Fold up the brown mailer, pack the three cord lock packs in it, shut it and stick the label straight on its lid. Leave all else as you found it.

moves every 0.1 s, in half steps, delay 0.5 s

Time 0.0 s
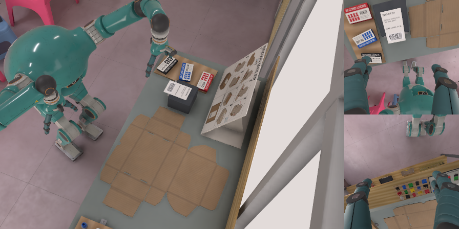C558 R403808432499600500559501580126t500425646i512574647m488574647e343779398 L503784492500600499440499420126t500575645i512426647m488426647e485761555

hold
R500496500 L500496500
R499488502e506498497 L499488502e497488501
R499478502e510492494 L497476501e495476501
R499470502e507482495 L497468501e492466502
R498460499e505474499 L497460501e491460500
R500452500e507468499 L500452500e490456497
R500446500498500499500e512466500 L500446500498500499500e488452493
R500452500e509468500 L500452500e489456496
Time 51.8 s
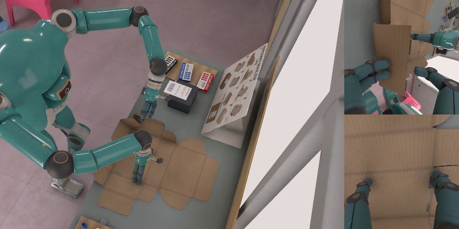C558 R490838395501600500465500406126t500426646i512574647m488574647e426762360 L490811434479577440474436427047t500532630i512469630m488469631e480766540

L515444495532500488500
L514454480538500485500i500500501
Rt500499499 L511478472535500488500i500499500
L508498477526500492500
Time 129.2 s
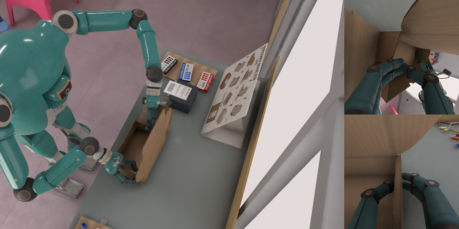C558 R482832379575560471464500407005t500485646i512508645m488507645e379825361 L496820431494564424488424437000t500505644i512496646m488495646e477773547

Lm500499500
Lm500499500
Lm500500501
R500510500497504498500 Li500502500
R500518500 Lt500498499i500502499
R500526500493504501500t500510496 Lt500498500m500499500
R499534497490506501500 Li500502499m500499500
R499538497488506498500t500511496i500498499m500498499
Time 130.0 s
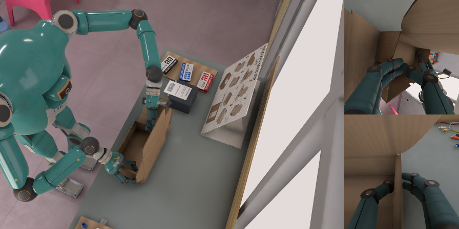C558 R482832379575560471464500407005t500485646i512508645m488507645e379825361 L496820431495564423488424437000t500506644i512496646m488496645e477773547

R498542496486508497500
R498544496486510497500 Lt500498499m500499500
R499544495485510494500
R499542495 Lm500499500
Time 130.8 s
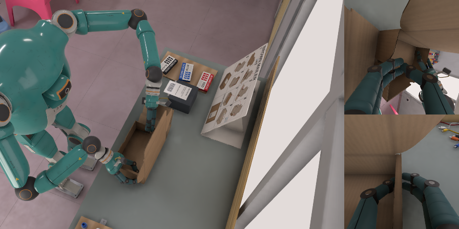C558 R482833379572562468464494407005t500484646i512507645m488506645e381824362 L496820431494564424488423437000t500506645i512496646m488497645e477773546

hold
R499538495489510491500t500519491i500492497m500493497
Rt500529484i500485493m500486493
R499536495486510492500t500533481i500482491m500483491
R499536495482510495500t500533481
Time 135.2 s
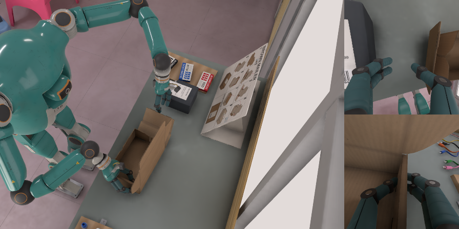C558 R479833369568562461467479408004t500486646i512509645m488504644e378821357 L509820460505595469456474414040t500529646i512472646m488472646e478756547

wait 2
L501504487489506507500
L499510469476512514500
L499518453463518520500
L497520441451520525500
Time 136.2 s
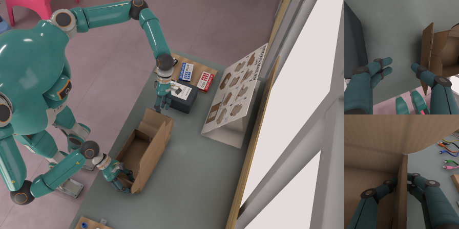C558 R479833369568562461467479408004t500486646i512509645m488504644e378821357 L509821454493589455453457423040t500529646i512472646m488472646e479761546

L468478438491506492500e508494477
L469482437501502478500
L473490443514496464500
L479496451522488453500
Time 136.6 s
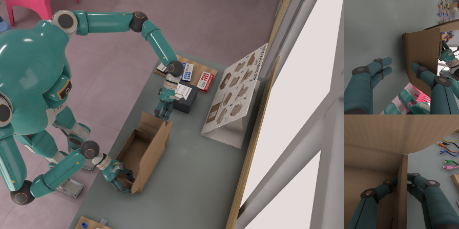C558 R479833369568563461467479408004t500486646i512509645m488504644e378821357 L506820441472565430454426450040t500529646i512472646m488472646e478776542

L487506463523482451500
L490514469522478453500
L496524475522474453500e508452442
L504532477520468454500e507474428
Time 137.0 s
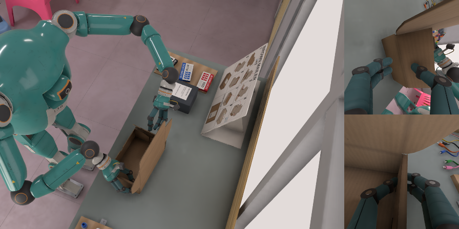C558 R479833369568563461467479408004t500486646i512509645m488504644e378822357 L500816428480569430443434451040t500529645i512472646m488472646e481771536

L509540475518464453500e503506414
L514550476516458452500e498538398
L517550475514456455500
L515544478511462465500i500501501
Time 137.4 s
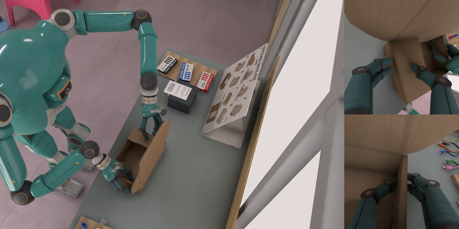C558 R479833369568563461467479408004t500486646i512509645m488504644e378821357 L498819421517580443434466433040t500529645i512472646m488472646e483757527

L512528484508472477500i500500501
L507516492t500496499i500504499m500504499
L503508499501496498500t500492498i500508498m500509499
L501506498t500488497i500510497m500511498
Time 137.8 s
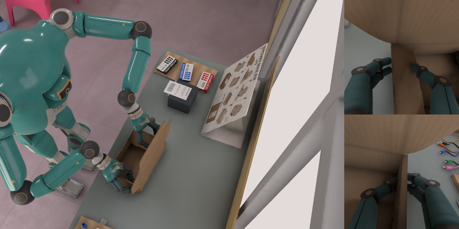C558 R479833369568562461467479408004t500486646i512509645m488504644e378822357 L501828417557574464450496413042t500530646i512471646m488471646e483763507

Lt500491498m500509499
Lt500497499i500505499m500505499
Lt500502500i500503499
Lt500503501i500502500m500503500
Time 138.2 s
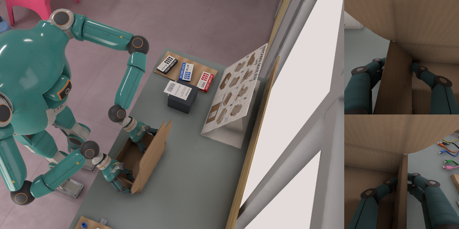C558 R479833369568562461467479408004t500486646i512509645m488505644e378822357 L503831415568568474461503408041t500528645i512471647m488470646e481766498

Lt500503501m500502500
Lt500503501i500501500
Lm500502500
Lt500502501i500501500m500501500
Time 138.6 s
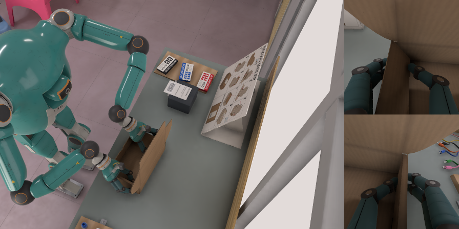C558 R479833369568563461467479408004t500486646i512510645m488505644e378822357 L504831415569568474461504408034t500523644i512472646m488472646e481766498

Li500501500
hold
Lt500501500i500501500
Lt500499499i500502499m500503499
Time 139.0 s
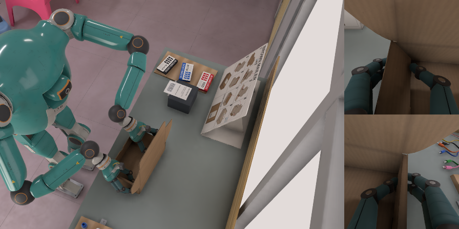C558 R479833369568563461467479408004t500486646i512510645m488505644e378822357 L503831415568568474461503408038t500526645i512471646m488471647e481766498

L498506499503504499500t500490497i500510498m500511498
L499506502503512499500t500479493i500518495m500519495
L500504504499510502500t500472488i500525492m500526491
Rt500526486i500481491m500488494 L501502503494504503500t500479490i500524491m500524491
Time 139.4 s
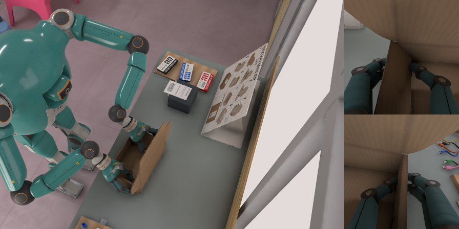C558 R479833369568563461467479408004t500486646i512510645m488505644e378822357 L503831415568568473461503408040t500528646i512471647m488471647e481766498

L501500503493500505500t500481491i500527490m500526490
L500498504492500507500t500482492i500525491
L501498505490500506500t500481492i500523492m500523492
L503498506487500506500t500480491i500520492m500521492
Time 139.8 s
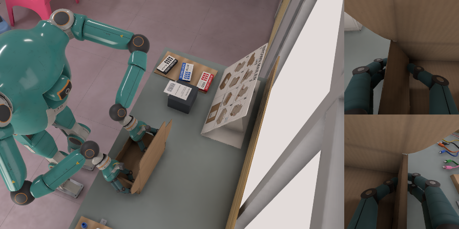C558 R479833369568563461467479408004t500486646i512510645m488505644e378822357 L504832416567568470456504410022t500515642i512476645m488477645e482766501

L503498506489500507500
L505498507490500506500t500478490i500518493
L506498506490498506500t500476489i500519493m500521492
L506498506493498505500
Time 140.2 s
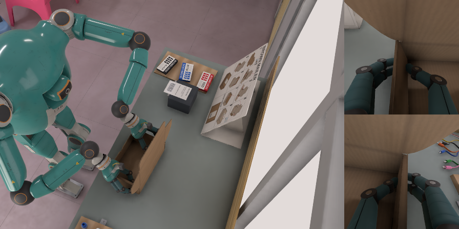C558 R479833369568563461467479408004t500486646i512510645m488505644e378822357 L504832418565568466456498410017t500516642i512482644m488482644e482767505

R500506500 L505500503t500474487
L505500503497498501500
hold
hold
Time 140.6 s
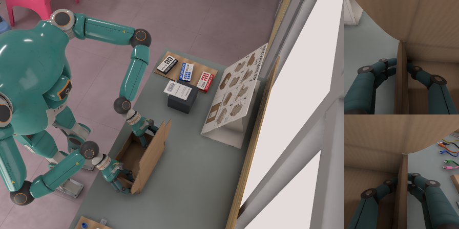C558 R479833369568562462467479408004t500486646i512509645m488505644e378822357 L504831418562568460455489411016t500517643i512485644m488483644e483768510

L503500502500498500500t500477489i500515494m500518493
L503500502503496499500t500481492i500511496m500515495
L503500502506496497500t500484494i500509497m500512496
L503502502510498494500t500486494i500507497m500511496
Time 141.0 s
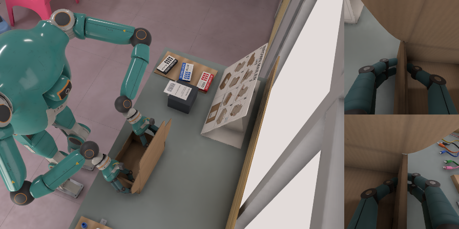C558 R479833369568562462467479408004t500486646i512509645m488505644e378822357 L504831419561567459455487411015t500517644i512485644m488484645e483768512

L503502502513498494500t500487495i500507498m500510497
L504502505513498494500t500488496i500506498m500509497
L503504506512498495500t500489496m500508497
L505504507512498495500i500506498
L505504507511498497500t500490497m500507498
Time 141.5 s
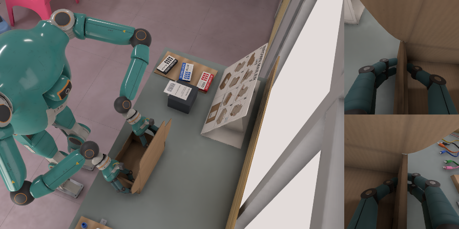C558 R479833369568562462467479408004t500486646i512509645m488505644e378822357 L504831419563568462456490411016t500517644i512485645m488483645e483768509

L504504509508498498500m500506498
Li500505498
L505506507m500504498
hold
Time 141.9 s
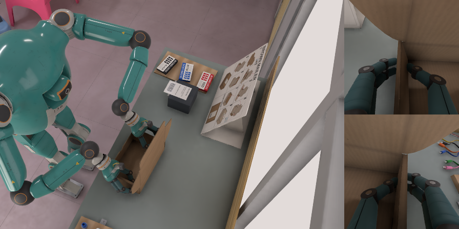C558 R479833369568563462467479408004t500486646i512509645m488505644e378822357 L504831419566568467456499410017t500518644i512484645m488484645e482766505

hold
L504504505500498500500t500493498i500502499m500502500
L502504504497498501500t500496498i500500499m500500501
Lt500497499i500499500m500499500
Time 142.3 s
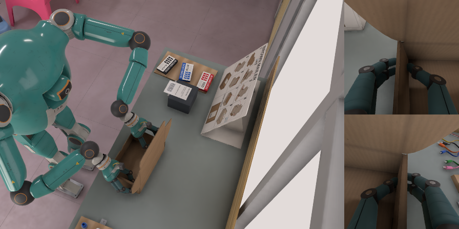C558 R479833369568563462467479408004t500486646i512509645m488505644e378822357 L504831419567568470456503410017t500518645i512484645m488485645e482766504

Lt500498500m500499500
L504504505502500501500t500499500i500499501m500499500
Li500498501m500499500
hold
Lm500498500
hold
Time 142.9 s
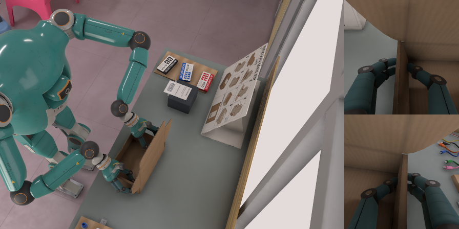C558 R479833369568563462467479408004t500486646i512509645m488505644e378822357 L504831419567568469457501410019t500519645i512483645m488483645e482766505

Lt500499500i500499500m500499501
hold
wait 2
L502506504t500497499i500501500m500501500
L504508505t500490497i500506498m500506498
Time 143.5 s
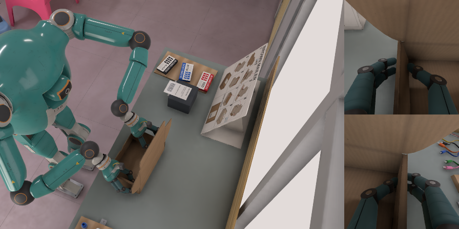C558 R479833369568563462467479408004t500486646i512509645m488505644e378822357 L504831419566568469456501410023t500520645i512481646m488481646e482766505

Lt500483493i500512496m500512496
Lt500480491i500513495m500513495
Lt500480491i500512496m500513495
Lt500481492
R500500500500500500500 L500500500500500500500
Lm500511496
Li500511496
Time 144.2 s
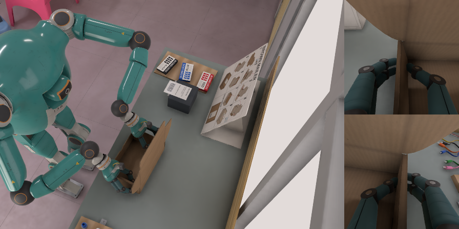C558 R479833369568563462467479408004t500486646i512509645m488505644e378822357 L504832419566568469456501410014t500516644i512486645m488486645e482767505

hold
hold
L501502503
L501504505
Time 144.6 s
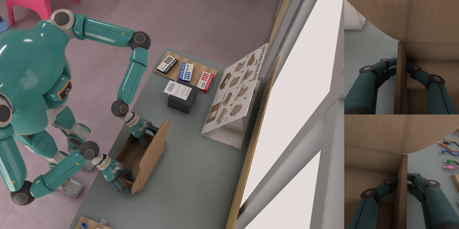C558 R479833369568563462467480408004t500486646i512509645m488505644e379822357 L504832419567568469456501410012t500515644i512486645m488486645e482767505

L501506505
hold
L502506504
L501508505
hold
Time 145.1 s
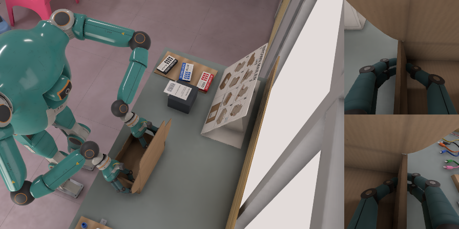C558 R479833369568563462467480408004t500486646i512509645m488505644e378822357 L504832419567568469456501410012t500515644i512486645m488486645e482767505

hold
hold
L502512504t500486494i500508497m500508497
L501518505501500498500t500488495i500506498m500506498
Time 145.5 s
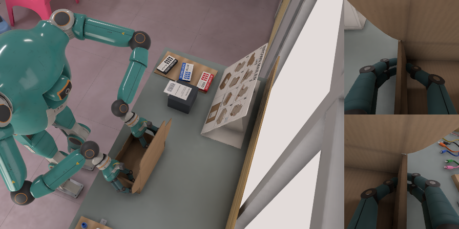C558 R479833369568563462467480408004t500486646i512509645m488505644e378822357 L504832419567567468456501410012t500515644i512486645m488487645e482767506

L501524505501500494500t500490496i500505499m500505499
L501532505502500492500t500491497i500504499m500503499
L501536505502500492500t500492497i500503499
L501540507501500489500t500493498m500503499
L502542508500500488500t500495498i500503499
L502540508498500487500t500495498i500504499m500504499
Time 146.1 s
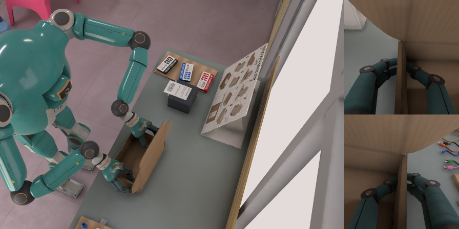C558 R479833369568563462467480408004t500486646i512509645m488505644e379822357 L504832419568566468456502410012t500515644i512486644m488487645e482768505

Lt500497499
L502534508495502485500
hold
hold
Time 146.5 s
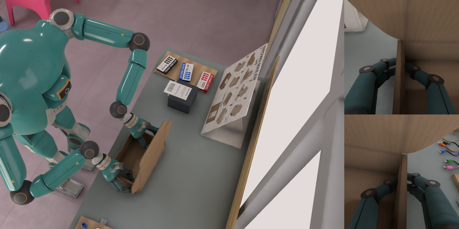C558 R479833369568563462467480408004t500486646i512509645m488505644e378821357 L504833419570564470457505410009t500512643i512485645m488486645e482768504

hold
Lt500494498i500507499m500506499
L502536508t500485493i500514495m500514495
L502536508496502486500t500478487i500521491m500520491
L502534508500504484500
L502536508504504481500t500478487i500521491m500520491
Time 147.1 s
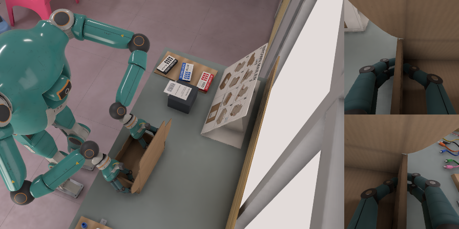C558 R478833369568563462467480408004t500486646i512509645m488505644e378822357 L504833419570565471457506410007t500510643i512486645m488487645e482769503

L502536508509502480500m500520491
L502538508512502479500
L504536509508502482500
L504536509505504487500
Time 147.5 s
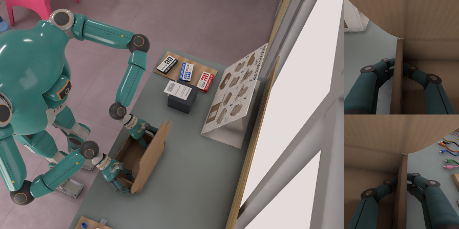C558 R478833369568563462467480408004t500486646i512509645m488505644e378822357 L504833419571564472457508410004t500508642i512487645m488489645e482769502

hold
L503536511
hold
hold
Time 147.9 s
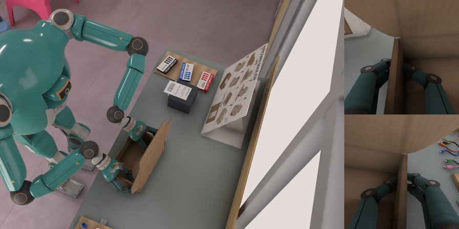C558 R478833369568563462467480408004t500486646i512509645m488505644e378822357 L504834419576561477458519411003t500508642i512486646m488489645e480769498

Rt500519491i500487494m500491496 L504534509
Rt500506498i500496499m500497499 L502530508t500480489i500521491m500518492
R504498498t500499500i500501500m500501500 L501522505500502500500
R503488499499500497500t500498500i500502500m500502500 L501516503t500481490i500520491m500517493
